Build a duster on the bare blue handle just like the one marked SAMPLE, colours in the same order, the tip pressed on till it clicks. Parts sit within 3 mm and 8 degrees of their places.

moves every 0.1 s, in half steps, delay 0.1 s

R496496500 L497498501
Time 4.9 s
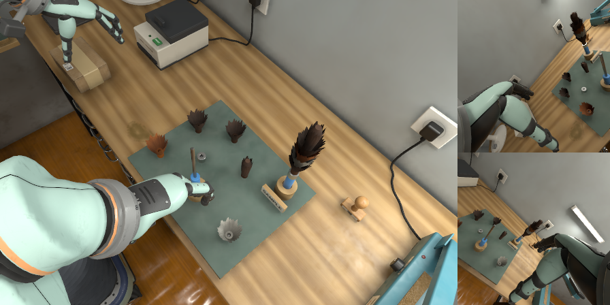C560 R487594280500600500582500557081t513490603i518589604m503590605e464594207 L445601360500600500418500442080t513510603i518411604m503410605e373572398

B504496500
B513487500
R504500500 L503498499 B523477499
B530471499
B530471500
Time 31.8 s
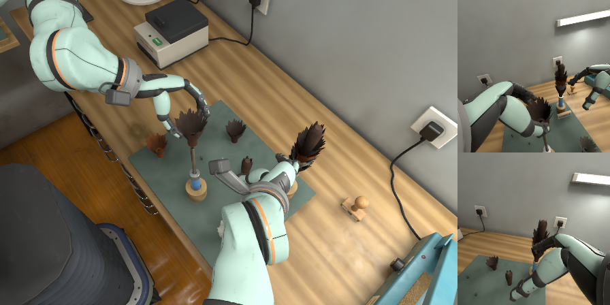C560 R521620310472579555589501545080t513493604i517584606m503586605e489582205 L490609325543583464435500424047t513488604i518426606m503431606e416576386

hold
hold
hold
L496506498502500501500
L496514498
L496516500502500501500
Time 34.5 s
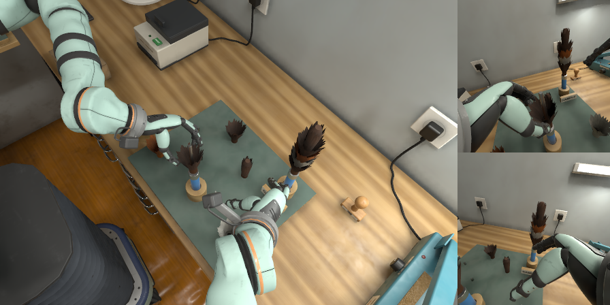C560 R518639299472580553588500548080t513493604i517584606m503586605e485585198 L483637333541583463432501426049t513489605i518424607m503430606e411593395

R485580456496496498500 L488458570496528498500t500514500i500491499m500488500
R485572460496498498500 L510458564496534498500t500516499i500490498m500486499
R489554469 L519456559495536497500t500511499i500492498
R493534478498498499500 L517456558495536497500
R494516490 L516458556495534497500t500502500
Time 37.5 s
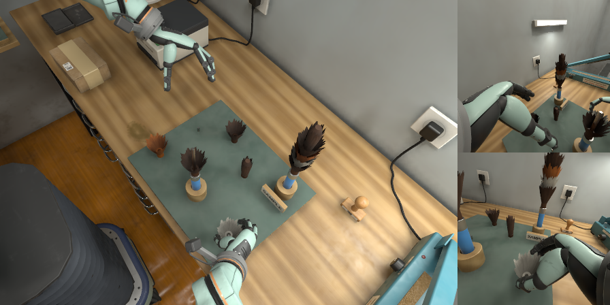C560 R512670296471582550587501549048t513508605i518570606m503568605e486601198 L488619359520579442405500468080t513507604i518414605m503414605e389588409

R496464500i499494499
R495434502t501511499i500493500m500495500
R492410507t501511499i500492500m500494500
R486396513498498499500m500494499
R480394521
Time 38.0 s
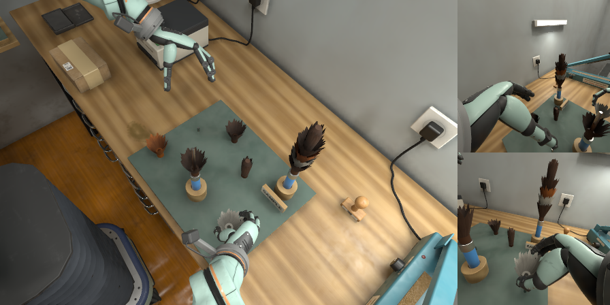C560 R510652297472582549587501549046t513510605i518570605m503567606e485589197 L488619359520579442405500468080t513507604i518414605m503414605e389588409

R476394528
R474396532
R474396532
R474396532498500499500
R472396533
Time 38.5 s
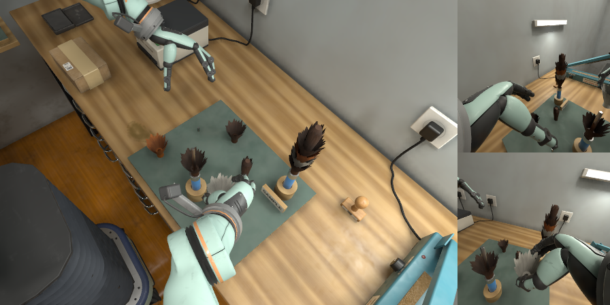C560 R504621306472583548587501549046t513509605i518569605m503566605e484581199 L488619359520579442405500467080t513507604i518414605m503414605e389588409

R468402540
R463416549
R455452560e535492559
R450490566e537498571
R458508555
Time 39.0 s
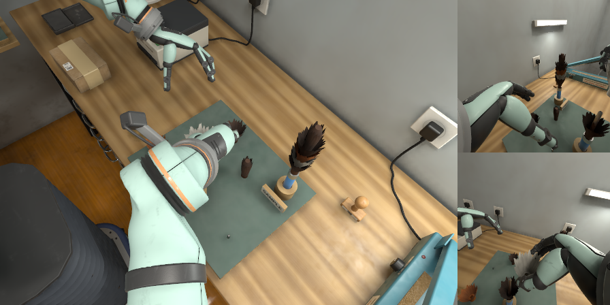C560 R493608321472583548587501550046t513509605i518569605m503566605e492578213 L488620359520579442405500467080t513507604i518414605m503414605e389589409

R471512534501498498500
R484508514
hold
hold
hold
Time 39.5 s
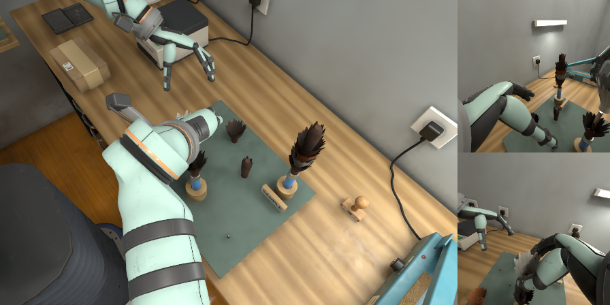C560 R490610324472583548586500550046t513509605i518569605m503566605e494579218 L488619359520579442405500467080t513507604i518414605m503414605e389588409

hold
R502504501t499512498i499493499m501496499
R505512498497502501500
R504516497
R499516497
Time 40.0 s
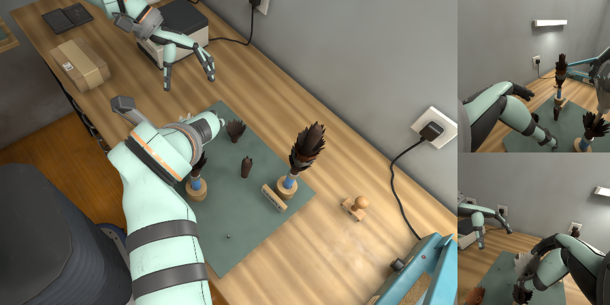C560 R492613324472584547587501549046t512509604i517569605m503567605e495580218 L488619359520579442405500467080t513507604i518414605m503414605e389588409

R496518498
R496524500
R497536501
R498550499t501512500
R498560499
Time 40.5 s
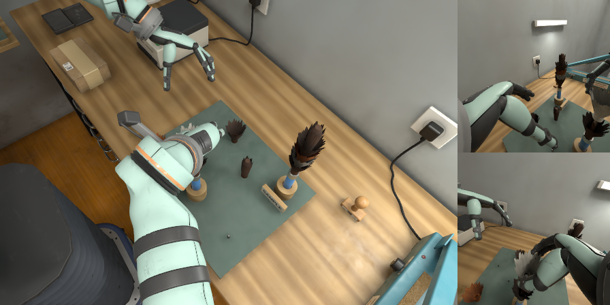C560 R491624324472584547587501550046t512509604i517569605m503567605e496585218 L488619359520579442405500467080t513507604i518414605m503414605e389588409

R498562499
R498550499
R496534498
R496516498
hold
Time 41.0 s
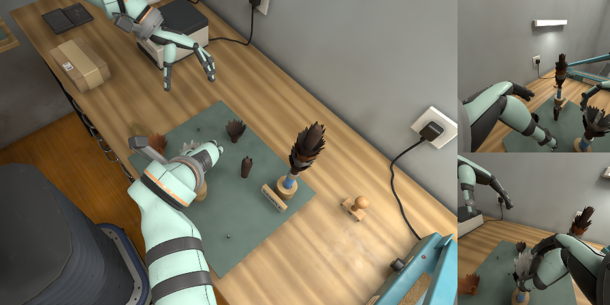C560 R491634324472584547587501550046t512509605i517569605m504567605e497592218 L488619359520579442405500467080t513507604i518414605m503414605e389588409

hold
Rt501506500i500497500m500498500 L477524497502490501500
R503496495t499500500i500499500m500499500 L454552496502478501500
R512490477t500499500i500501500m500501500 L439570495502472501500
R522484457t500499500i500502500m500502500 L431580493504468502500
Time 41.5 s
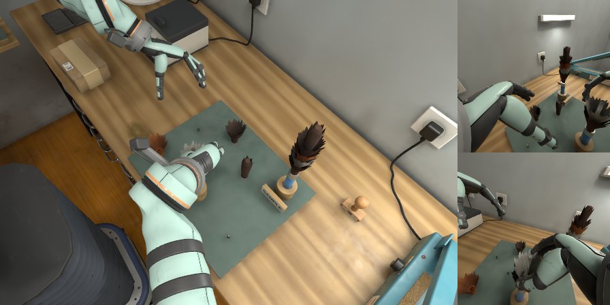C560 R494633321472584547587501549049t512507605i517570605m503567605e496590216 L478632358529580447412500452080t513507604i518414605m503414605e384591412

R541474447502500501500t500498500i500502500m500503500 L430584491504466502500
R557466446504502502500t500498500i500502500m500504500 L430584491504464502500
R570462462505504503500t500492500i500508500m500510500 L435580491501466503500
R576460479506504501500t500488499i500513500m500514500 L440574494501470503500
R575460490506504501500t500489499i500511500m500513500 L454558496504476502500
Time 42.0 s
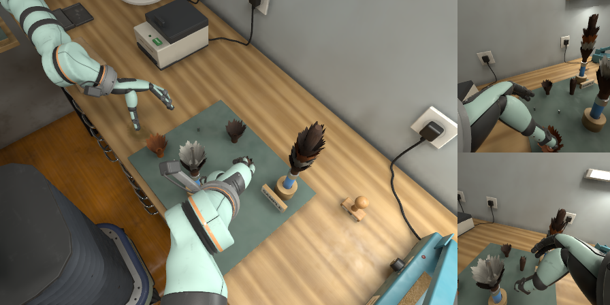C560 R509625311472581551588501548066t512500605i518579605m503578605e489584204 L462652357542581459430500429080t513507604i518414605m503414605e377608413

R564464495506504501500 L470538498502484501500
R547472495506504501500i500502500 L483518498501492503500
R530482495 L492504498
R513490496502502501500 L496498498500500500500
R501494498500502500500
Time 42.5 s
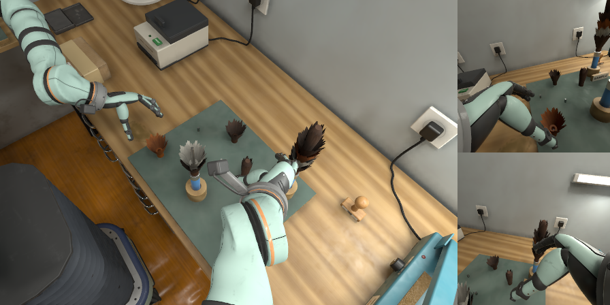C560 R521619309471579555589500546080t512493604i518586605m503585605e489583204 L458658357544582463435500424080t513507604i518414605m503414605e377613412

R497496501
hold
R497498501
hold
L499500497t500496500i500502500m500504500
L506516492t500494500i500504500m500506500
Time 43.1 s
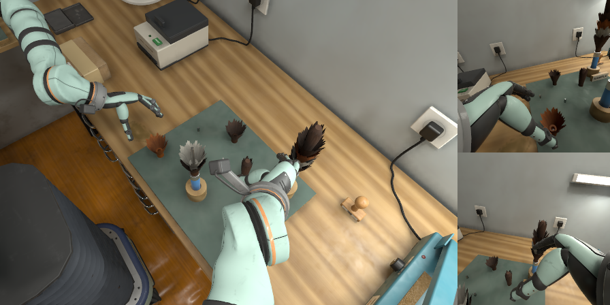C560 R522619310472579555589500545080t512493604i518586605m503585605e489583204 L458658357544582463435500424078t513506604i518415605m503415605e377614412

L514530487t500494500i500504500m500506500e523524487
L520538483502498501500t500496500i500504500m500504501e527536483
L523540483i500501500m500501500e519556476
L516534486500500500500t500493500i500504500m500503500e508550480
L507524490t500499500i500499500m500501500e506528488
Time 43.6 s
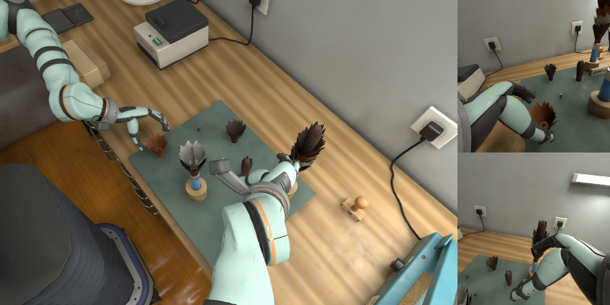C560 R522620310472579555589500545080t512493604i518586605m503585605e489583204 L464668353543582463435500424065t513498604i518421606m503421605e382625408

L501512494t500501500i500501500
Li500501500
hold
hold
L497494501t500494500i500504500m500506500
L499494502498500499500t500489500i500510500m500511500
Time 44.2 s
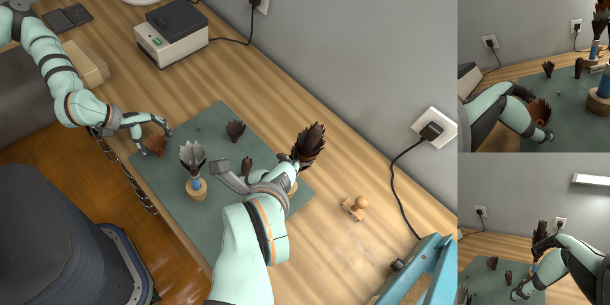C560 R522619310472579555589500545080t512493604i518586605m503585605e489583204 L464670352544582463435500424059t513496605i517424606m503425605e382626407

Lt500488500i500511500m500512500
Lt500490500i500511500m500510500
Lt500499500i500499500m500500499
Lt500495500i500501500
L496492500t500490499i500504499m500501499
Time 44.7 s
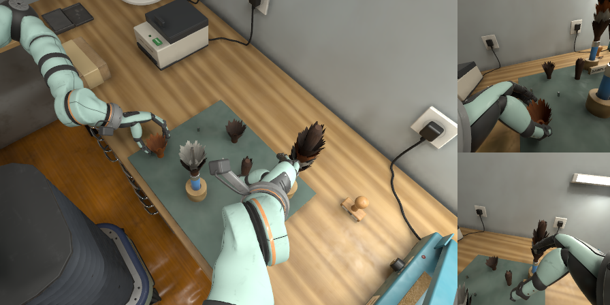C560 R522620310472579555589500545080t512493604i518586605m503585605e489583204 L464670352544582463435500424050t513492605i518429606m503431605e382626407

L496464498t500488499i500507499m500503500
L499432497t501490499m500504500
L504410493t501489499i500508500m500506500e522446509
L511398488e536432505
L520394479
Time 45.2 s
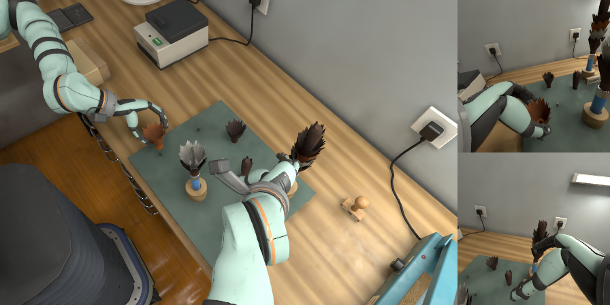C560 R521619310472579555589500545080t512493604i518586605m503585605e489583204 L466651351544582463436500423047t513491604i518430605m503432605e387615409

L525394470
L527396469501500503500
L527396469
L527394469
L528396467502502501500
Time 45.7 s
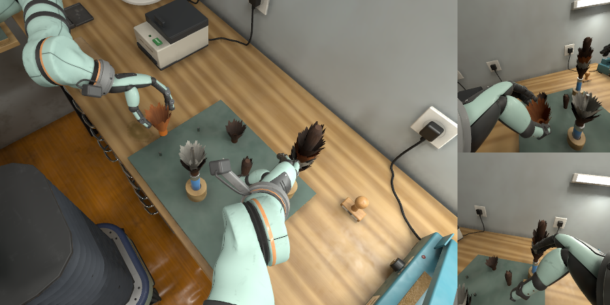C560 R522620310472579555589500545080t512493604i518586605m503585605e489583204 L475620342543583463436499424047t513491604i518430605m503432605e401596403

L534404461
L539416455
L548452446
L554490440
L544508451
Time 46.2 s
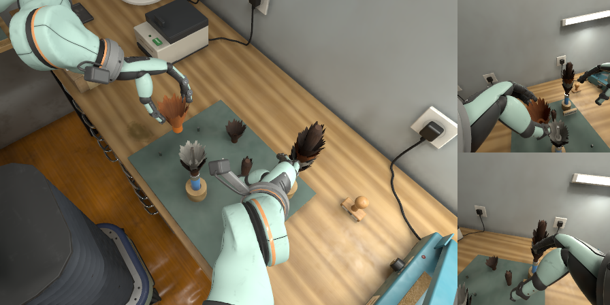C560 R522620309472579555589500545080t512493604i518586605m503585605e489583204 L486607329542583464435499424047t513491604i518430605m503432605e415583390

L527514469
L511510488
hold
hold
hold
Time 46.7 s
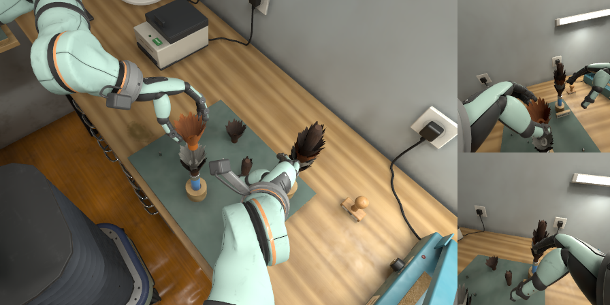C560 R521619310472579555589500545080t512493604i518586605m503585605e489583204 L491609324542583464435500424047t513491604i518430605m503432605e418584386

hold
L496504503502500501500
L495512506503500504500
L495514504
L496516503
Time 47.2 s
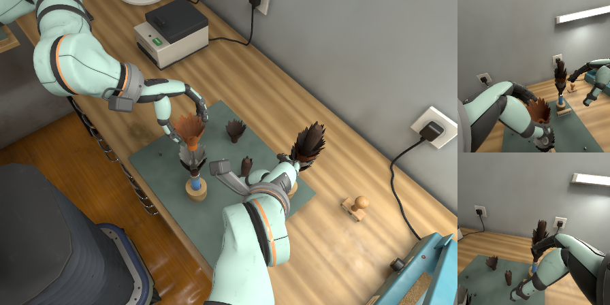C560 R522620310472579555589500545080t512493604i518586605m503585605e489583204 L490612325541584465435500424047t513491604i518430605m503432605e418585386

L496518500
L496524500
L496540500
L497554501
L497550501
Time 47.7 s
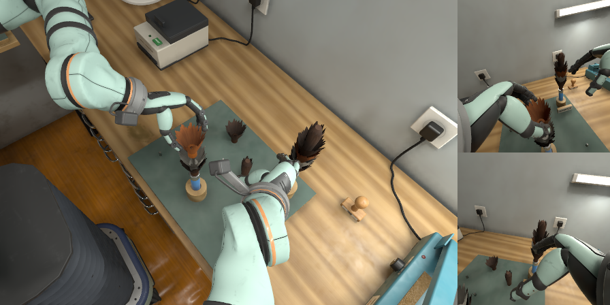C560 R522620310472579555589500545080t512493604i518586605m503585605e489583204 L490624325541584465435500424047t513491604i518430605m503432605e419592387

L497538501
L496520500
L496504500
hold
hold
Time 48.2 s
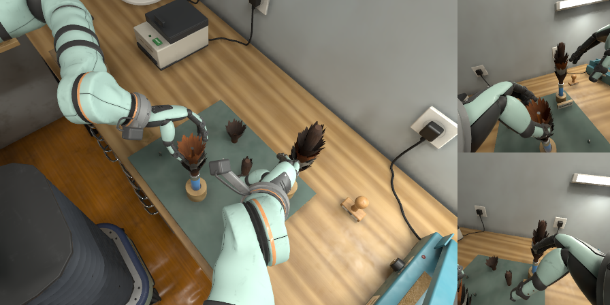C560 R522619310472579555589500545080t512493604i518586605m503585605e489583204 L490628325541584465435500424047t513491604i518430605m503432605e419596387

R497496501500492500500 Lt501491499i499506499m501503499
R496496503500482500500 L493496505t500497500i500502500m500501500
R496498503501478498500 L474490520t500501500i500499500m500499500
R496496503501478498500 L456486540t500501500i500498500m500499500
R496494503500482500500 L466498561t500501500i500498500m500498500
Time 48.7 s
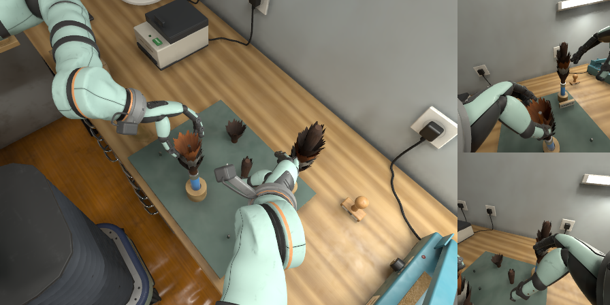C560 R521619310464579550581500558080t512493604i518586605m503585605e490585205 L486627330541584465435500424050t513493604i518429605m503431605e415595392

R495496504500488500500 L487518577t500502500i500497500m500495500
R496498503500494500500 L516540576498500499500t500508500i500492500m500490500
L540552571t500513500i500487500m500486500
L549558566499498497500t500512500m500488500
L550558564
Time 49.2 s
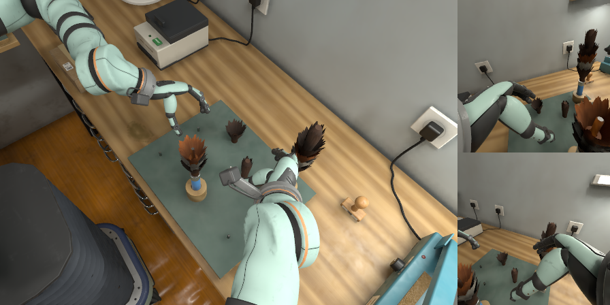C560 R521620310461579548578500563080t512493604i518586605m503585605e490586206 L492639349541583464435499424076t513505605i518415605m503417606e405606400

L549556566
L549556566499500497500e498530495
L546554563e502526492
L541548555500498496500e506524488
L531536544
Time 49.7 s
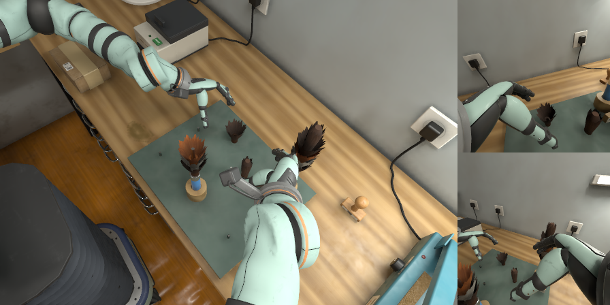C560 R521620310462579548578500563080t512493604i518586605m503585605e490586206 L506654366543583463435499424080t513507604i518414605m503414606e405614398

L519522528499500497500
L509510514
hold
hold
hold
hold
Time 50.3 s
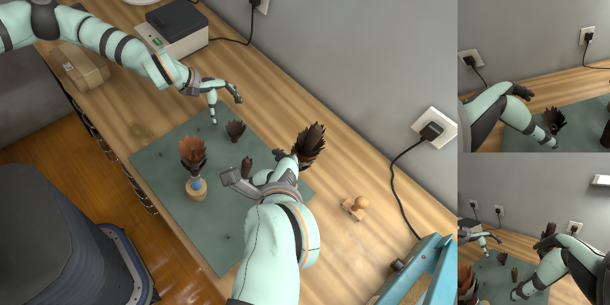C560 R521620310461579548578500563080t512493604i518586605m503585605e490586206 L509658370543582463435500424080t513507604i518414605m503414606e405616397

L506512492t500495500i500505500m500504500
L517530484
L524540481t500495500i500505500m500504500
L524540481501498498500t500496500i500503500m500504500
L516532486m500501499
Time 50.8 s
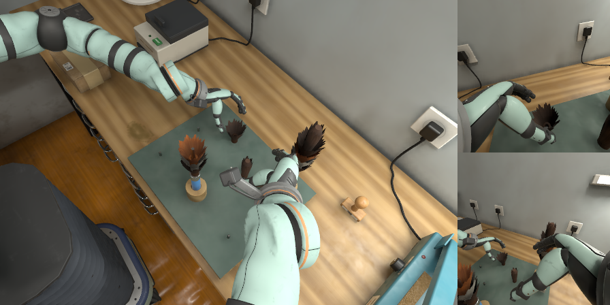C560 R521620310461579548578500563080t512493604i518586605m503585605e490586206 L514666366544582463436500423068t513501605i518421605m503419606e410621391

L507522490t500493501i500505501m500502500
L501510494t500499500i500501500m500501500
Lt500496500i500502500m500502500
Lt500503499i500498499
hold
Lt500499500i500501500m500503500
